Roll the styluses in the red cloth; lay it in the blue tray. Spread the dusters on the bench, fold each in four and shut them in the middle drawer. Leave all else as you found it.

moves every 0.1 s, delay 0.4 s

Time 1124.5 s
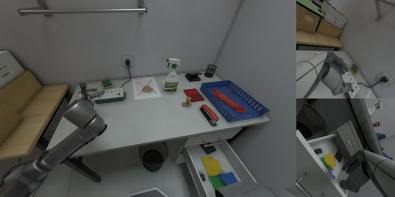C543 R630693261541587527475483595028t515529634i525573635m507573635r489573632e588600165 L433591363534536587594479472034t514475634i525425635m506424635r489423631e386619268 E489543

R496534483513505497500e492521518
R501544495514503499500e513529528
R504550502514502500500e523537540
R505547503513502501500
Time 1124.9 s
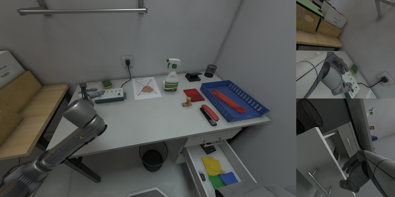C543 R627702249550578537480469593028t515529634i525573635m507573635r489573632e562612167 L433591363534536587594479472034t514475634i525425635m506424635r489423631e387620268 E489543

R503529503
R502511502
R500501500499500500500
R500500500500500500500
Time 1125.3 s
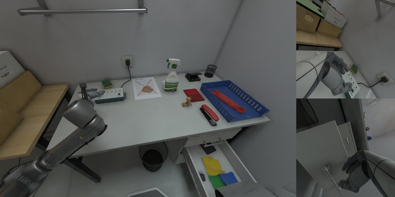C543 R627720247553568550483450585028t515529634i525573635m507573635r489573632e564623178 L433591363535536587594479472034t514475634i525425635m506424635r489423631e386620268 E489543

hold
hold
hold
hold
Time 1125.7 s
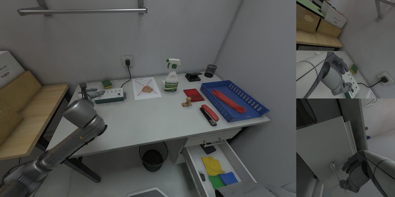C543 R628725248553566553484447583028t515529634i525573635m507573635r489573632e568629186 L433591363534536587594479472034t514475634i525425635m506424635r489423631e386620268 E489543

R504504503
R508509507
R510512510
R510512510
R509512510
R509511509
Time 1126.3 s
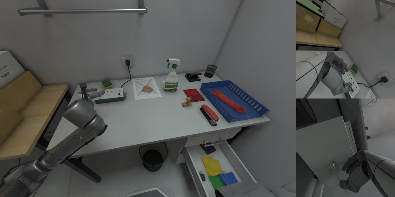C543 R628725248553566553484447583028t515529634i525573635m507573635r489573632e569630187 L433591363534536587594479472034t514475634i525425635m506424635r489423631e387620268 E489543

R506507505
hold
R500500500
hold
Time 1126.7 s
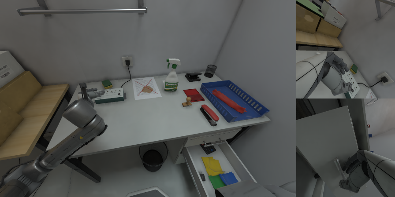C543 R632730252553566553484446583028t515529634i525573635m507573635r489573632e573634195 L433591363534536587594479472034t514475634i525425635m506424635r489423631e386620268 E489543

hold
hold
R500501500
hold
hold
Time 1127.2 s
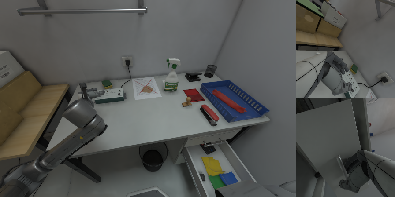C543 R634732254553566553484447583028t515529634i525573635m507573635r489573632e575636198 L433591363534536587594479472034t514475634i525425635m506424635r489423631e386620268 E489543

hold
Rt501504500i500497500m500496500r500495500
Rt501505500i500495500m500495500r500494500
Rt501505500i500495500m500495500r500494500
Rt501504500i500495500m500495500r500494499
Rt501504500i500495500m500495500r500494500
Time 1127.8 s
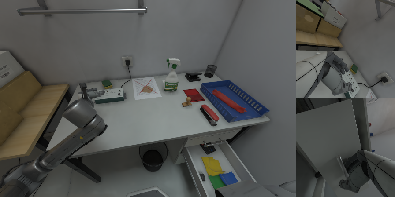C543 R634732254553566553484447583028t515529634i525573635m507573635r489573632e575636199 L433591363534536587594479472034t514475634i525425635m506424635r489423631e386620268 E489543

Ri500495500m500495500r500494500
Rt501504500i500495500m500495500r500495500
Rt501504500i500495500m500495500r500494500
Ri500494500m500499500r500495500
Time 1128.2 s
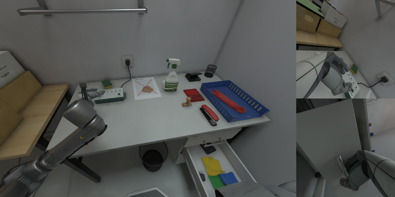C543 R634732254553567553484447583016t516534634i525567635m507567635r489566632e575636199 L433591363534536587594479472034t514475634i525425635m506424635r489423631e386620268 E489543

Rt501504500i500494500r500499500
Rt501504500
Rt500503499i499497499m500497499r500497499
Rt501513495i498492496m500493497r500495498
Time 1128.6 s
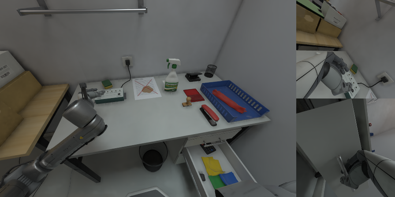C543 R634732254553566553484447583006t517539634i525561636m507561636r489559632e575636199 L433591363534536587594479472034t514475634i525425635m506424635r489423631e386620268 E489543

Rt502519492i497489495m499491496r500494498
R500500499t502521491i498490495m499491496r500494497
Rt502523490m499491496
Rt502525488i497489494m500490495r500494497
Rt502525488i497490495
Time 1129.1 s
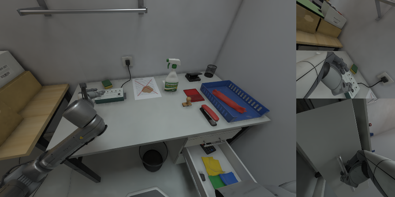C543 R634732254553566553484447583000t517542634i525553634m507561636r489558632e575636199 L433591362534536587594479472034t514475634i525425635m506424635r489423631e386620268 E489543

Rt502525488i497489495m499489495
R499499500t502525489
R499499503t502525489
R498499508t501525489
R497499512t501526488r501495498
R496499518501500501500t501527488m500491496
R496499521502500501500t501527488
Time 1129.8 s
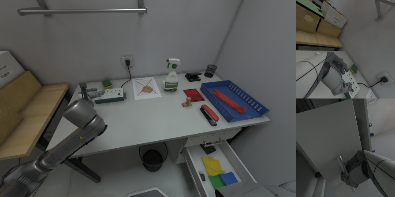C543 R633733254553566553484447583000t517543633i523553634m506560635r488558631e575636199 L433591362534536587594479472034t514475634i525425635m506424635r489423631e386620268 E489543

R495499525t501527488i499490496
R494499527t501527488r500496498
R494499529501501501500t501527488
R494499531502501501500t501527488
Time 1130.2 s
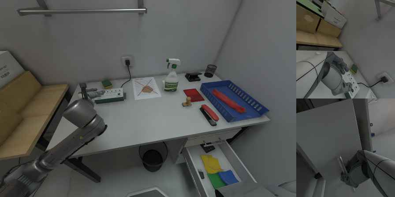C543 R633733259553566553484447583000t517543633i523552634m506559635r489557631e574636199 L433591363534536587594479472034t514475634i525425635m506424635r489423631e386620268 E489543

R493499532t501527488
R493499533502500501500t501527488r500497499
R493499532502500501500t500527488
R493499532t500527488m500491495
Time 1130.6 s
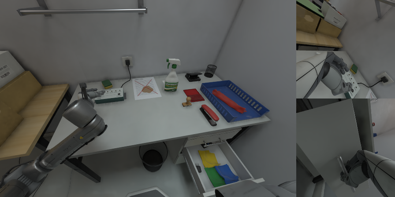C543 R631733269553566554484445582000t517543633i524552634m506559635r489557631e573638202 L433591363534536587594479472034t514475634i525425635m506424635r489423631e386620268 E489543

R493499532502500500500t500527488
R493499532t500527488
R493499533502500501500t500527488i498491496
R493499533t500527488
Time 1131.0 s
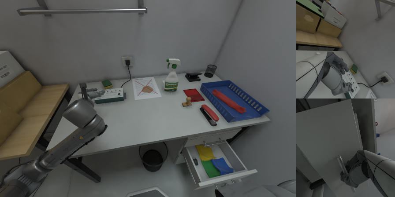C543 R629733281552565555484443581000t517543633i524552634m506558635r488557631e571640207 L433591362534536587594479472034t514475634i525425635m506424635r489423631e386620268 E489543

R493499533502501501500t500527488
R492499532502501501500t500527488
R492499532502500501500t499527488
R492499533502500501500t499527488
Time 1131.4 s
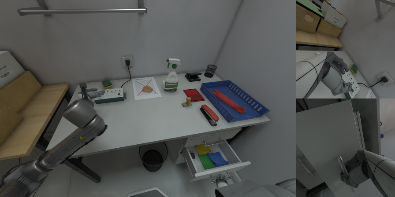C543 R626733293552564557484442580000t517543633i524552634m507558635r488557631e570643213 L433591362534536587594479472034t514475634i525425635m506424635r489423631e386620268 E489543

R492499532502500501500t499527488
R493499531t499527488
R493499529501500501500t499527488
R493499528502500501500t499527488
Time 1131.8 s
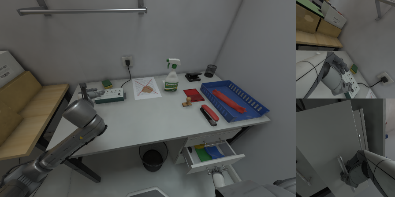C543 R624733305552563558485440579000t517543633i524552634m507558635r488558631e569645220 L433591362534536587594479472034t514475634i525425635m506424635r489423631e386619268 E489543

R493499526t499527488
R494499524t499527488
R494499522501501501500t499527488
R495499519t498527488m499491496
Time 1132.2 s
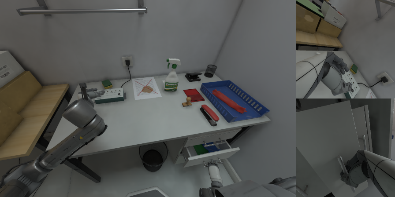C543 R622733317552562559485438577000t517543633i525552634m507558635r488558631e569647228 L433591362534536587594479472034t514475634i525425635m506424635r489423631e386619268 E489543

R495499517501500501500t498527488
R495499515501500501500t498527487
R496499514t498527487r501495498
R496499512t498527487
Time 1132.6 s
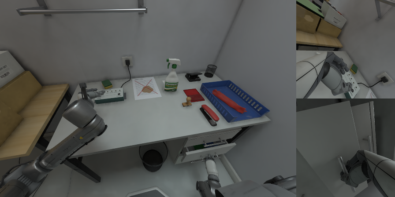C543 R620733326552561560485437576000t517544633i525553634m507558635r488558631e568648235 L433591362534536587594479472034t514475634i525425635m506424635r489423631e386619267 E489543

R497499509t498527487
Rt498527487r500496498
Rt498527487
Rt498527488m499491495
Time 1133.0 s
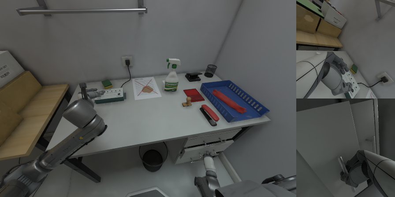C543 R619733331551560561485436576000t518544633i525553634m507558635r489558631e568648240 L433591362534536587594479472034t514475634i525425635m506424635r489423631e386620267 E489543

Rt497526488
R498498502t497526488r500496499
R497498504t497526487i498491496
R497499506t497527487
R497499507501500500500t497527487
R497498506t497526488i497492497
R497498505t497526488
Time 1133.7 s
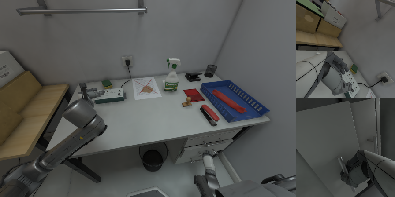C543 R619733333551561561485436576000t518544633i525553634m506557635r488558631e568648242 L433591362534536587594479472034t514475634i525425635m506424635r489423631e386619267 E489543

R497498505t497526488i497491496
R497498505t496526488i498489495
R498498504t496526488
R498499503t496526488i498490496
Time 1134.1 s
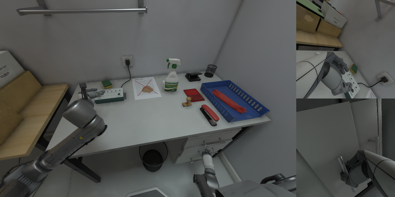C543 R619733335551560561485436575000t518544633i525553635m506558635r488558631e568648244 L433591362534536587594479472034t514475634i525425635m506424635r489423631e386619267 E489543

R497498503t496526488i497492497
R497498504t496526488
R497498504t496526488i497491496
R498498503501500501500t496526488i498490495
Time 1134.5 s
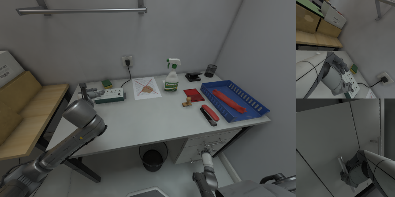C543 R618733337551560561485436575000t518544633i525553635m506558635r488558631e568648246 L433591362534536587594479472034t514475634i525425635m506424635r489423631e386619267 E489543

R498498503t496526487
Rt496527488i498491496
Rt495527488i497493497
Rt497514495i498497499m500496498r500498500
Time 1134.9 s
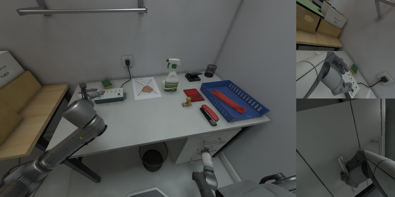C543 R618733338552560561485436575000t518544633i524553635m506557635r488558631e568648246 L433591362534536587594479472034t514475634i525425635m506424635r489423631e386620267 E489543

R498498502t500501500i500499500m500500501r500500501
R498499501t500500499i501500500m500501500r500501500
R499499500t500500499
R499499499t500501499i500502500m500502499r500501499
R500499498t500500499r500502500
R499498495t499496500i501506500m500506500r500505500
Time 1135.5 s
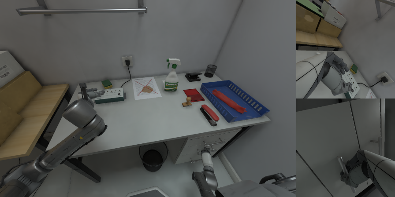C543 R618733338551560562485436575000t517542634i525553635m507557635r488558631e568648247 L433591362534536587594479472034t514475634i525425635m506424635r489423631e386619267 E489543

R498495491t498490500i501514501m500509500r500509500
R495492488t499495501i500508500m500504500r500503500
R491487486t499495501i499508500m500504500r501504500
R487485485t499494501i499507500m500505501r501505500
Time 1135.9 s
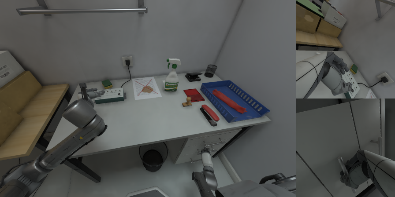C543 R618733338551560562485435575000t517541633i525554635m506559635r488560631e568648246 L433591362534536587594479472034t514475634i525425635m506424635r489423631e386619267 E489543

R487484484t499493500i500509500m500508500r500508500
R487484484t499495500i500506500m500506500e488496469
R488484484t500499500m500503500e492495469
R490487488e495495476
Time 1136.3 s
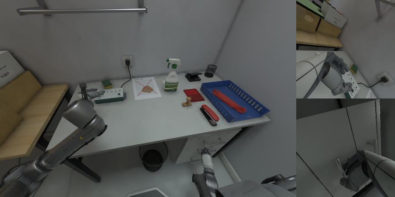C543 R616730334551560561486436575016t516534634i526565635m506566635r488566631e565648238 L433591362534536587594479472034t514475634i525425635m506424635r489423631e386619267 E489543

R495493494e498498489
Re500499498
hold
hold
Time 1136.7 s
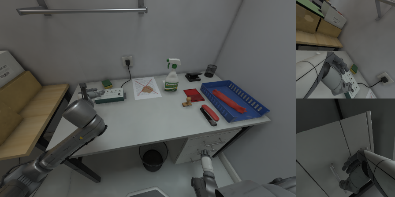C543 R610723327551560561486436575030t515527634i525573635m507573635r488574631e560647225 L433591362534536587594479472034t514475634i525425635m506424635r489423631e387619267 E489543

R487500488497496504500t499496500i499504500m500503500r500504500e506495480
R472500477494491507500t499495500i499505500m500505500r500505500e509490463
R465500470493489509500e509486458
R464500471493489510500
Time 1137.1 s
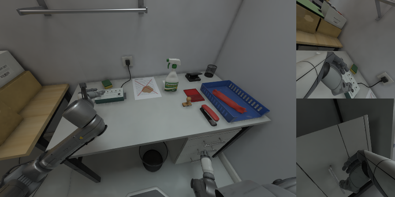C543 R609722326551560561486436575029t515528634i525573635m507574635r488574631e559646222 L433591362534536587594479472034t514475634i525425635m506424635r489423631e386619267 E489543

R465500471494488510500
R465501474494488510500t500499500i500501500m500501500r501502500
R464503485493489509500t499497500i500503500m500503500r500504500
R462506498493490508500r500503500
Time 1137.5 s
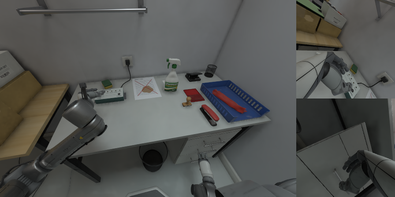C543 R600722319541568561483439578038t514524634i524578635m507578635r488578631e561643211 L433591362534536587594479472034t514475634i525425635m506424635r489423631e386619268 E489543

R461507506493490508500
R461508507493490508500
R462507507494490508500
R463508507494491508500
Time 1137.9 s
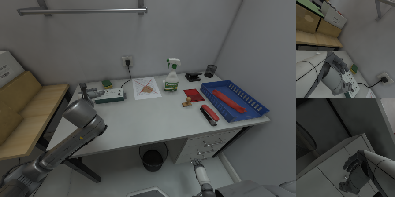C543 R585723309522578559479445581041t514522634i524579635m507580635r489580631e565638200 L433591362534536587594479472034t514475634i525425635m506424635r489423631e386620268 E489543

R462508507493491508500
R462508508493491508500
R461512511494492507500
R460516516496493506500
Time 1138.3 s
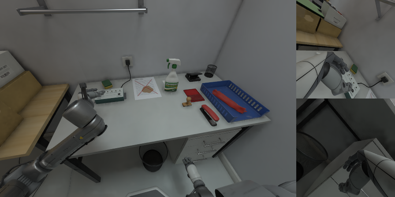C543 R568727312506584553474450582045t514520634i524581635m507582635r488582631e569638202 L433591362534536587594479472034t514475634i525425635m506424635r489423631e387620268 E489543

R458518519497494505500
R461517518497495504500
R475510511498497503500
R490503504
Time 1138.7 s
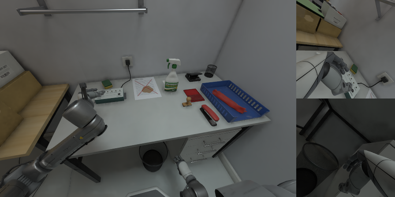C543 R552731315491589545469455583045t514520634i524581635m507582635r488582631e572641208 L433591362534536587594479472034t514475634i525425635m506424635r489423631e387620268 E489543

hold
hold
hold
hold
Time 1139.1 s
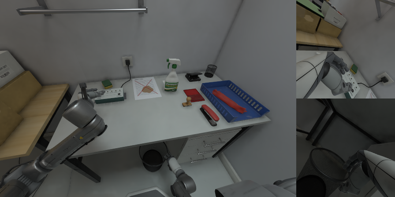C543 R537738321483590541466456583045t514520634i524581635m507582635r488582631e569645219 L433592362534536587594479472034t514475634i525425635m506424635r489423631e387619267 E489543

B500504499
B501516498
B501529496
B501535495
B501529496
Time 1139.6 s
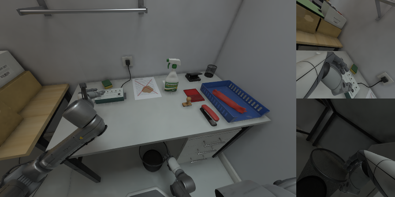C543 R536738322483590541466456583045t514520634i524581635m507582635r488582631e569645220 L433591362534536587594479472034t514475634i525425635m506424635r489423631e387620267 E489543

hold
R503501500
hold
hold
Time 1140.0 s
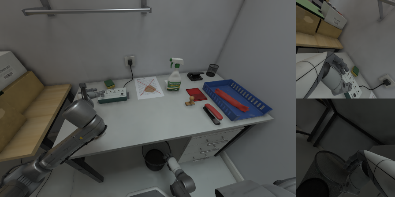C543 R536738321483590541466456583045t514520634i524581635m507582635r488582631e569645220 L433592362534536587594479472034t514475634i525425635m506424635r489423631e386620267 E489543

L497500498500500500500
hold
hold
hold
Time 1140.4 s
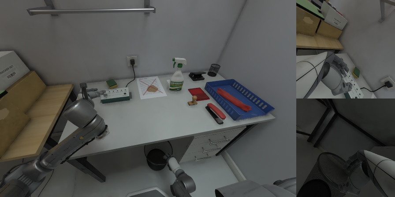C543 R536738321483590541466456583045t514520634i524581635m507582635r488582631e569645220 L434591362534537586594479471034t514475634i525425635m506424635r489423631e386619268 E489543

hold
hold
R499509500
R498518501500499500500
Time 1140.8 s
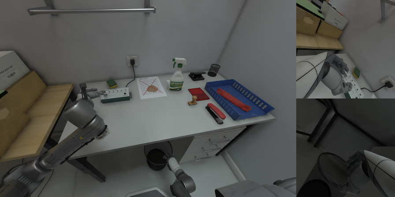C543 R537738322483590541466456583045t514520634i524581635m507582635r488582631e569645220 L433592362535537586594479471034t514475634i525425635m506424635r489423631e387619267 E489543

R496524501
R497523501500499500500
R498522500
R500520501
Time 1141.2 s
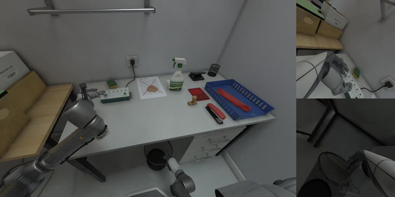C543 R536741322483590541466456583045t514520634i524581635m507582635r488582631e569645221 L433591362535537586594479471034t514475634i525425635m506424635r489423631e387619268 E489543

R499520500
R499520501
R500520500
R500518501
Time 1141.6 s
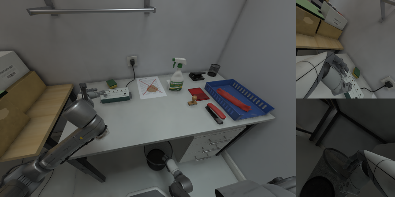C543 R535750322482590541465455582045t514520634i524581635m507582635r488582631e567647230 L433591362535537586594479472034t514475634i525425635m506424635r489423631e387619267 E489543

R500511500
hold
hold
hold
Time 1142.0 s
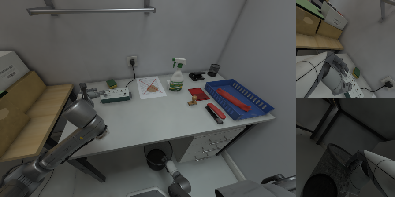C543 R535759322482589541465455582045t514520634i524581635m507582635r488582631e564649241 L433591362534537586594479472034t514475634i525425635m506424635r489423631e387619267 E489543

hold
hold
Rt501504500i500497500m500497500r500497500
Rt501506500i500496500m500495500r500495500
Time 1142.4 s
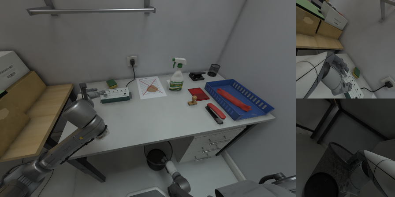C543 R535760322482590541465456582045t514520634i524581635m507582635r488582631e561649246 L434591362535537586594479471034t514475634i525425635m506424635r489423631e387619267 E489543

Ri500496500m500495500
Rt501504500i500496500m500495500r500496500
Rt501504500i500496500m500495500r500496500
Ri500496500m500495500r500496500
Rt501504500i500496500m500495500r500496500
Rt501504500i500496500m500495500r500496500
